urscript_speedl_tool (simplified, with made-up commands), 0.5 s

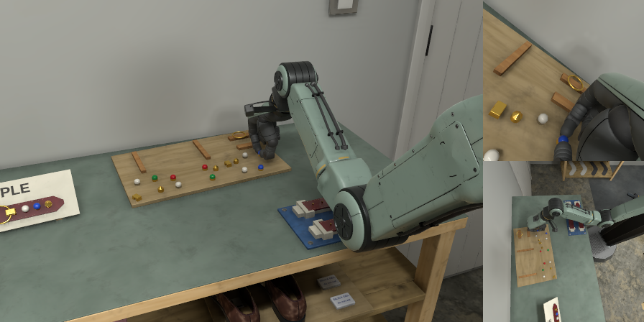R 48 530 1006, 0 100 0, -34 0 94, 0, tips 22 41 128, 24 68 131, 8 52 84, -13 50 74. Base. Camera 1393, 0 48 88, 100 1 0

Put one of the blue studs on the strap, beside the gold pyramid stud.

speedl(in_tool([-0.081, -0.119, -0.061, 0.00, 0.00, 0.00]), a=5)
rq_move(254)
set_thumb([0.002, -0.002, 0.002])
set_index([0.000, 0.000, 0.000])
set_middle([0.000, 0.000, 0.002])
set_ring([0.000, 0.000, 0.000])
set_base([0.000, 0.000, 0.000])
